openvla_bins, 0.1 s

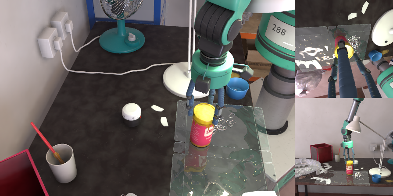R 169 37 869, 5 68 73, -54 -60 59, 70. Camera 756, 0 -73 -68

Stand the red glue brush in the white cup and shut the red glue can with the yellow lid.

128 128 129 126 129 127 121
